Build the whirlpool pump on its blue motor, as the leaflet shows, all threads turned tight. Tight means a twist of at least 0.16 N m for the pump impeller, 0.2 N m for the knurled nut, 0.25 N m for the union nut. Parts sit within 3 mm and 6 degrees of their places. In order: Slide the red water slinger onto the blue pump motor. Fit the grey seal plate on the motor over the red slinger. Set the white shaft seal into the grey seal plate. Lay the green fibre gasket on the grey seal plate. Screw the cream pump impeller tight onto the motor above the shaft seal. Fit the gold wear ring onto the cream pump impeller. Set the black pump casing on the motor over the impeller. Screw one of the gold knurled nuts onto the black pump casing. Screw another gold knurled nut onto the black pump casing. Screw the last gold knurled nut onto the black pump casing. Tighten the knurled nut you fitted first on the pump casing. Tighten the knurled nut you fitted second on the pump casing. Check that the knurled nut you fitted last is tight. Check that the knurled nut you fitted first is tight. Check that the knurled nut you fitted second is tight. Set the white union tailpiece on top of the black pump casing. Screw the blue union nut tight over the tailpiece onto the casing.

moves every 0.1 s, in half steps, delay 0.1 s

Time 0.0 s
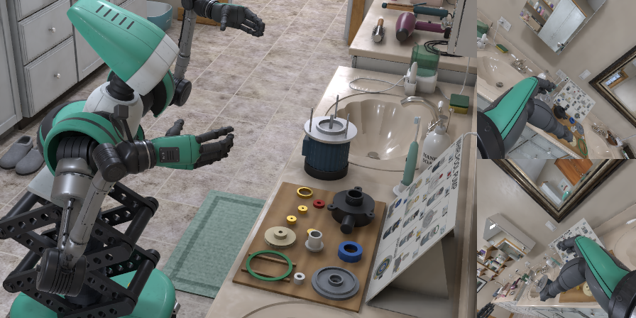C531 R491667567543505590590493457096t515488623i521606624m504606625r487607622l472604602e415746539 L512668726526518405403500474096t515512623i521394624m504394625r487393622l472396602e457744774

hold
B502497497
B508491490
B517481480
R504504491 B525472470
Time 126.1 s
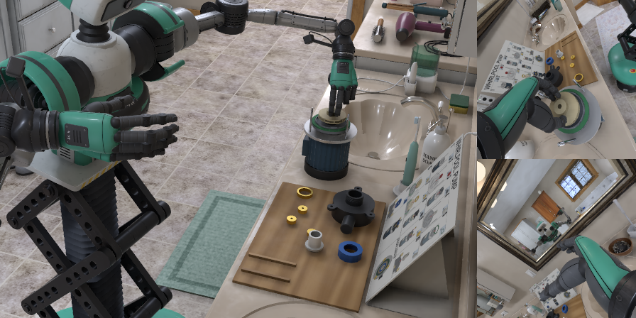C531 R472618490573504568568493427096t515488623i521606624m504606625r487607622l472604602e386694502 L580713690499600501493499600041t515481624i523425626m506425625r490459565l479461560e503656715

L500498496499386497500r500501501e403502556
L500496496497418497500
L500496496496460498500
L501498498
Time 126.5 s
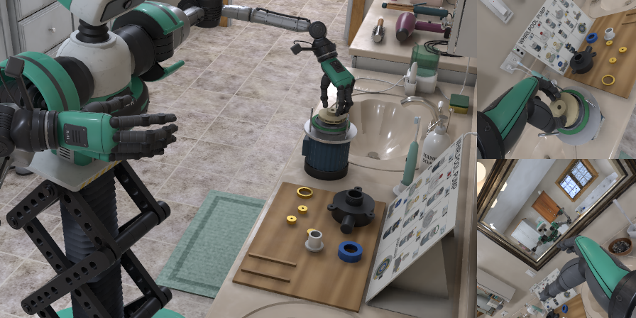C531 R472618490573504568568493427096t515488623i521606624m504606625r487607622l472604602e386694502 L579712689500600500433500574041t515481624i523425626m506425625r490460566l479461560e485656726

hold
hold
L500502500501500498500
L497506501500500496500
hold
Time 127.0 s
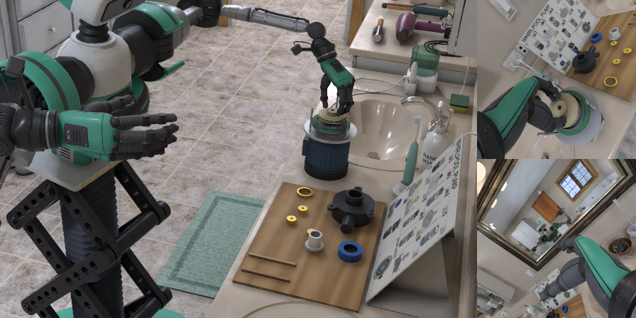C531 R472618490573504568568493427096t515488623i521606624m504606625r487607622l472604602e386694502 L580713689500600499432500573041t515481624i523425626m506425625r490460566l479461560e484656726

hold
hold
Lt500499500i500502500m500501500
Lt500496500i500506500m500505500
hold
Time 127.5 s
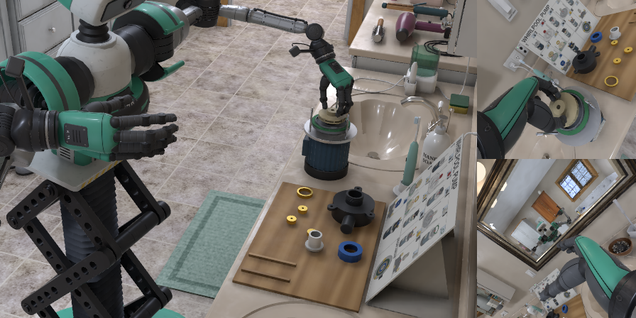C531 R472618490573504568568493427096t515488623i521606624m504606625r487607622l472604602e386694502 L579713689501600499432501573039t515480624i523426626m506426625r490460566l479461560e483656726

Lt500496500i500506500m500505500
Lt500497500i500506500m500505500
Lt500497500i500506500m500505500
Lt500496500i500501500m500499500
Lt500492498i500505498m500504498r500500499l500500499
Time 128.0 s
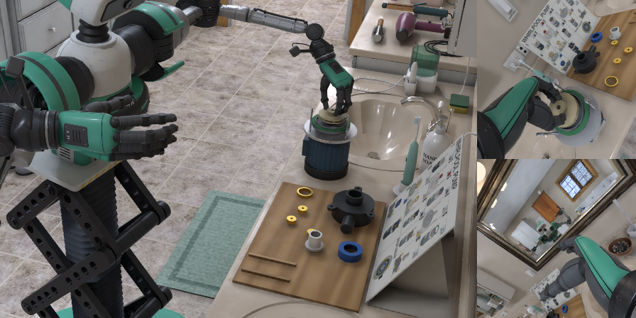C531 R472618490573504568568493427096t515488623i521606624m504606625r487607622l472604602e386694502 L579713689501600499432502573029t515476624i524433626m506431626r490460566l479461560e483656726

Lt502480494i499511496m499509496r500500497l500500498
Lt503470489i498517494m499516494l501500497
Lt503470489i497517494r500500497
L499500502500506500500i497518494m500516494r500500497l501499497
L499502502500514500500t502473491i498517495m500515495r500500497
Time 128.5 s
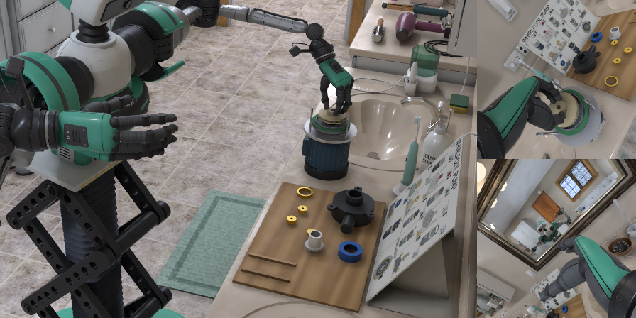C531 R472618490573504568568493427096t515488623i521606624m504606625r487607622l472604602e386694502 L579713689501600499432501573024t515473623i524435625m506433625r490460563l479461557e483656726

L501504503500540500500t501479494i498514496m500512496r500500497l500500498
L499504502500570500500t500485496i498511497m499509497r500499497l500500498
L499506502500566500500t498491498i499506498m500506498r500499498l500499498
L499508502500536500500
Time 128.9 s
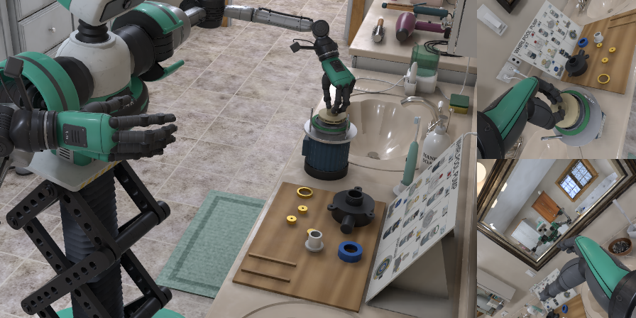C531 R472618489573504568568493427096t515488623i521606624m504606625r487607622l472604602e386694502 L579712689502600499453502588017t518468623i523438625m506435625r490460559l479460554e489656724

Lt497492498i500504499r499499501l500499501
Lt497491497i499504499l500500501
Lt497490497i499505499
L501510503t497493498i500502499m500504498r500500501l501501501
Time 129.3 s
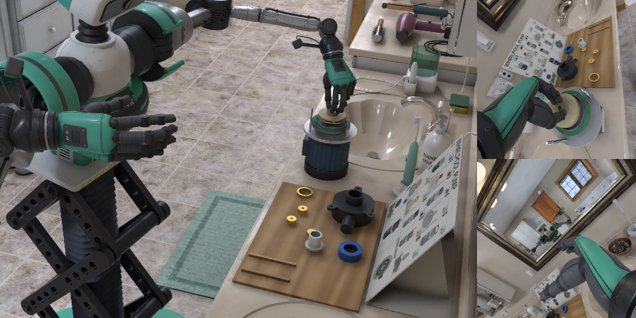C531 R472618489573504568568493427096t515488623i521606624m504606625r487607622l472604602e386694502 L579712689502600499467502594017t520469623i523439624m506435625r490459559l478459554e492656722

Lt496502500i500494500m500497499r500501503l501501502
Lt495511501i500487501m500491500r500502504l500501504
Lt495514501i500486501m500490500r500502504l500501504
Lt495516502i501489501m500492501l500501503
Lt495515501i500496500r500500502l500500502
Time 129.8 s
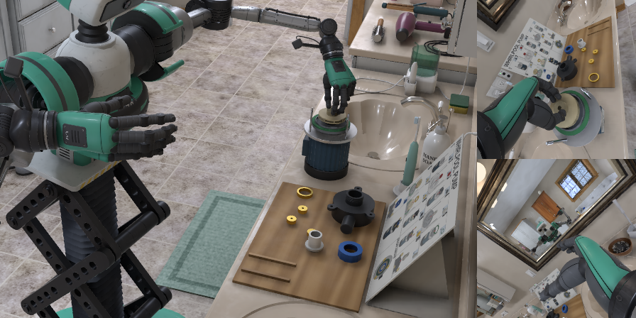C531 R472618489573504568568493427096t515488623i521606624m504606625r487607622l472604602e386694502 L579712689502600499467502594030t518473623i523428625m506428625r490460564l478461558e492656722

Lt499504500i500499500
Lt500499500r500499501
Lt501497500
hold
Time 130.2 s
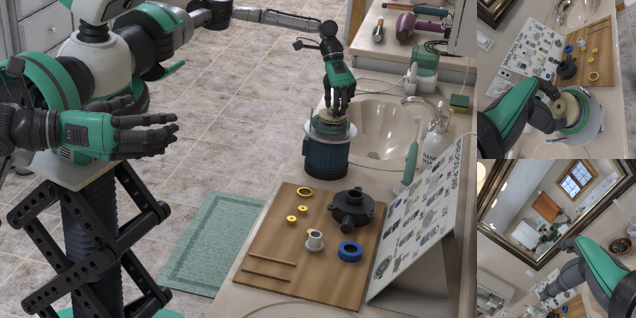C531 R472618490573504568568493427096t515488623i521606624m504606625r487607622l472604602e386694502 L579713690502600499467502595046t514485624i523424625m506424625r490460566l478461560e492656722

hold
Lt500499500i500501500m500501500
L499500502502500501500t500495500i500505500m500505500
L499498502502506501500
L500498500502520501500t500496500i500505500m500505500
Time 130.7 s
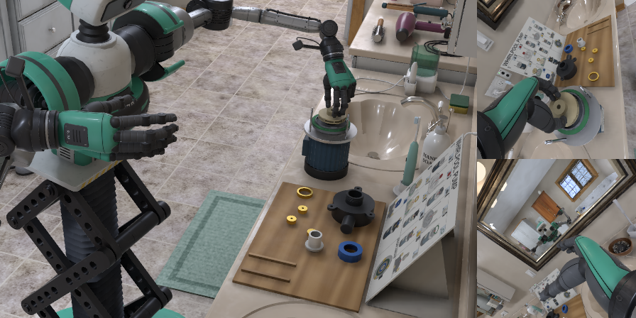C531 R472618490573504568568493427096t515488623i521606624m504606625r487607622l472604602e386694502 L579713690502600499467501595041t515482624i523425625m506426625r490460566l478461560e492656722

L500500500500554500500t500496500i500505500m500505500
L501500503499580502500i500505500m500505500
L502500501499562502500t500496500i500505500m500500499
L500500500502528501500t500496500i500499500m500499500
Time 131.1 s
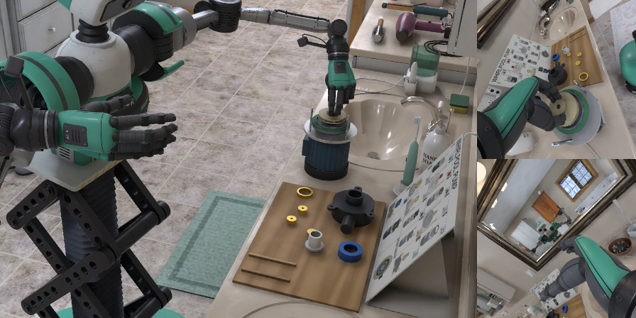C531 R472618490573504568568493427096t515488623i521606624m504606625r487607622l472604602e386694502 L579713690502600499500501600030t515476624i524431626m506431626r490460566l478461560e501656716

Lt500496499i500503499m500503499
L497498501500500500500t501484496i499510498m500510498r500499498l501500498
Lt503474491i498516495m499515494r500500497
Lt503478493i498513496m500513495r500500497l501500497
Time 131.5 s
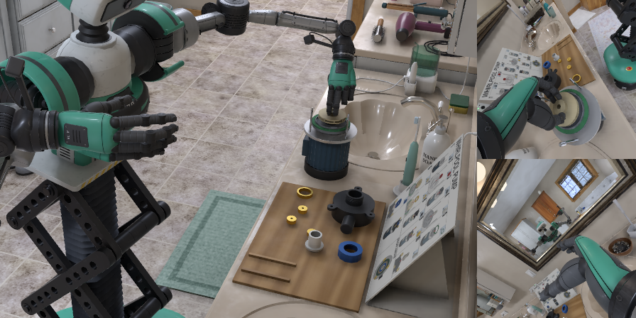C531 R472618490573504568568493427096t515488623i521606624m504606625r487607622l472604602e386694502 L579713690501600499512501599027t515474624i524433625m506432625r490460565l478461559e504656714

Lt502483495i499509498m500509497
Lt501495499i500502500m500502500r500500501l500500501
L499502502t500501500i500499500m500499500
Lt500502500i500498500m500498500
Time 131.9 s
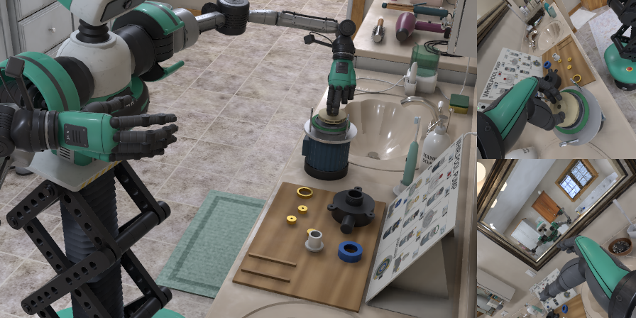C531 R472618490573504568568493427096t515488623i521606624m504606625r487607622l472604602e386694502 L579713690501600499512501599026t515473624i524433626m506432625r490460563l479461558e504656714

Lt500502500i500498500m500498500
Lt500503500i500497500m500497500
Lt500506500i500493500m500494500r500500501
Lt500507501m500493500l500500501
Lt500505501m500496500r500500501
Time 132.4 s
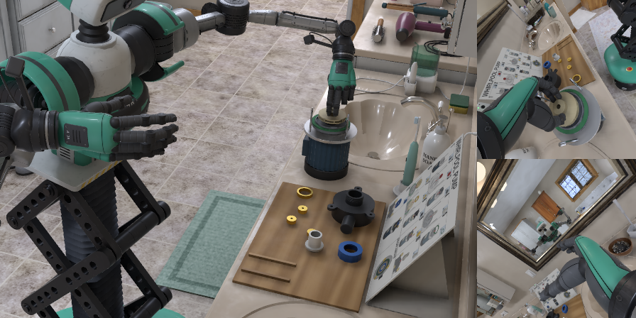C531 R472618490573504568568493427096t515488623i521606624m504606625r487607622l472604602e386694502 L579713690501600499512501599034t515477624i524429626m506428625r490460564l479461558e504656714

Lr500500501
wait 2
L500500500t501493500i499506500m500505500
hold
Lt500493500i500506500m500505500
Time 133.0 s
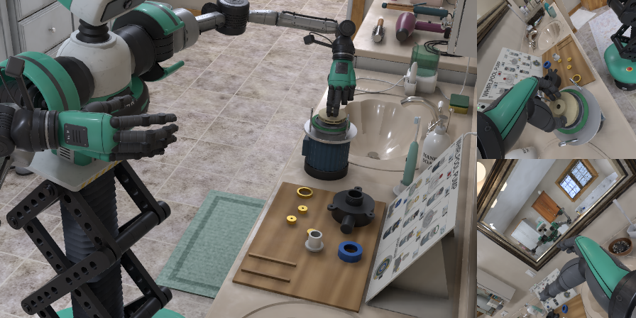C531 R472618490573504568568493427096t515488623i521606624m504606625r487607622l472604602e386694502 L579713690501600499512501599037t515479625i524427626m506426625r490460566l479461559e504656714

L500500500t500494500i500506500m500505500
Lt500495500i500506500m500505500
Lt500499500i500501500m500502500
Lt501487496i499506498m500505498r500500499l500500499
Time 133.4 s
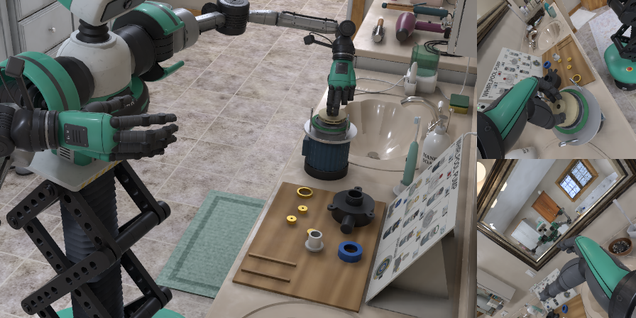C531 R472618490573504568568493427096t515488623i521606624m504606625r487607622l472604602e386694502 L579713690501600499512501599028t515475625i524432626m506431626r490460566l479461559e504656714

L499502502500502500500t502475491i498512496m500510495r500500497l501500497
L500500500500508500500t503466486i498517494m500515493
L500500500500516500500t503468487m500515494r500500497
L500500500502530501500r500500497l501500498e529492473
L500500500502544501500t502469488i497517495l500500498
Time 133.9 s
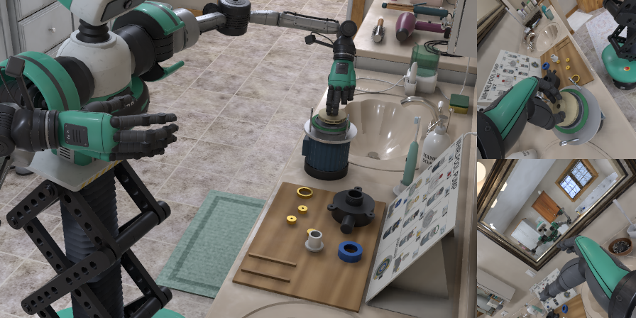C531 R472618490573504568568493427096t515488623i521606624m504606625r487607622l472604602e386694502 L579714690501600499517501599024t516472624i524433625m506432625r490460563l479461557e505656713

L498498499500554500500r500500497l500500498
L497500501500554500500t498470488i497518494r500499497l500500498
L497502501502538501500t495471489m500511496l500499498
Lt497478492i499513496m500509496r500499498l500499498
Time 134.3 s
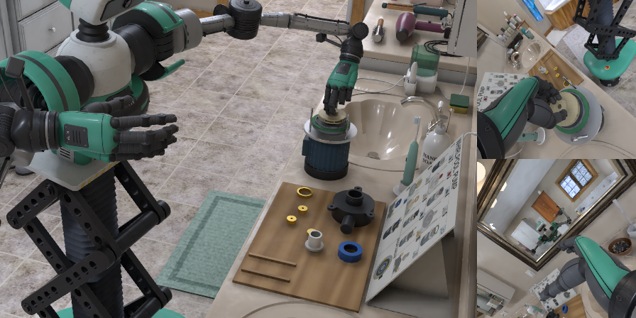C531 R472618489573504568568493427096t515488623i521606624m504606625r487607622l472604602e386694502 L579713689502600499551500586017t520467623i523436625m506434624r490460559l479461554e514655703

hold
Lt498478491m500510496r499499499l500499499
hold
L500504504t497486495i500505499m500505498r500500501l500500501
L500502504t496502500i501495501m501497500r500500504l501502503
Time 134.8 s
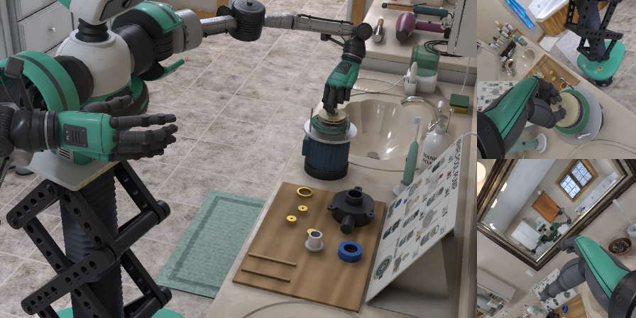C531 R472618489573504568568493427096t515488623i521606624m504606625r487607622l472604602e386694502 L579713689501600500554500584017t520467623i523437624m506434624r490459557l478459552e515655702

Lt495514501i501488501m501491501r500501508l500501504
L499502502t495516501i501487501m501490501r500501507l500501503
Lt496518502i500490501l500500502
Lt499508500i500497500m500497500r500500502l500500502
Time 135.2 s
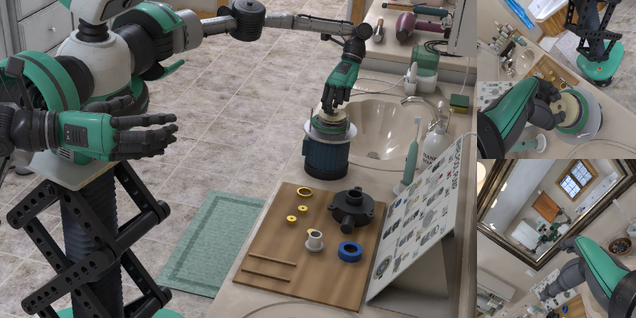C531 R472618490573504568568493427096t515488623i521606624m504606625r487607622l472604602e386694502 L579713690501600500554500584035t516476624i524427625m506427625r490460564l478460556e515655702

Lt500501500
Ll501500502
L500496500t500501500i500498500m500498500l501500502
L500482500t500505500i500494500m500494500
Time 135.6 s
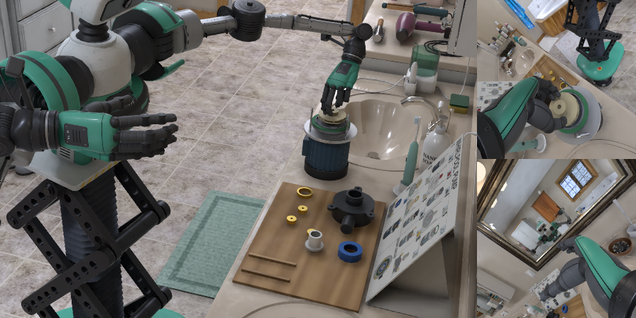C531 R472618490573504568568493427096t515488623i521606624m504606625r487607622l472604602e386694502 L579713690501600500554499584044t515483624i524424625m507424625r490460566l479461558e515655702

L499466497500498500500i500495500
L492450483500490500500
L483446464498482499500
L473462447498472499500
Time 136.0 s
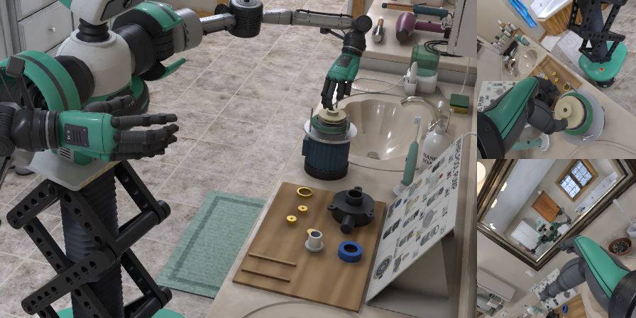C531 R472618490573504568568493427096t515488623i521606624m504606625r487607622l472604602e386694502 L579706687501600500550499586054t515488624i524419625m507418625r490460566l479461559e513654704

L465486435497466501500
L463504431499462502500
L464512432497460501500
L469524436497460501500
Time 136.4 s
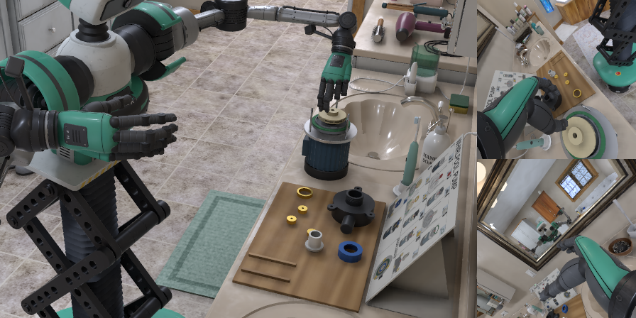C531 R472618490573504568568493427096t515488623i521606624m504606625r487607622l472604602e386694502 L572703675501600500529500596055t515488624i524419625m507418625r490460566l479461559e503654714

L472534444496460500500
L475544452496462498500
L477554457498462499500
L479566463498462499500
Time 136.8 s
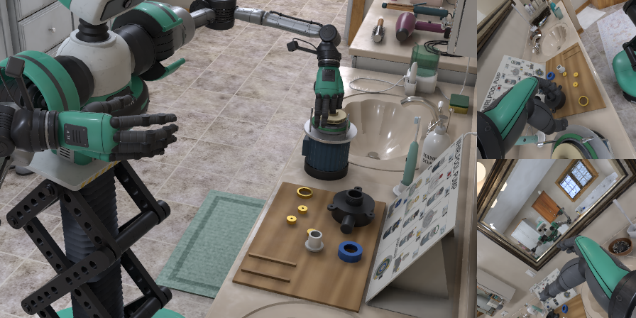C531 R472618490573504568568493427096t515488623i521606624m504606625r487607622l472604602e386694502 L566711663501600499498501600055t515488624i524419625m507418625r490460566l479461559e494655721

L483572469497460501500e475510511
L483576473498460499500e481510509
L485578474498460499500e487506505
L486576472498460499500e493502501
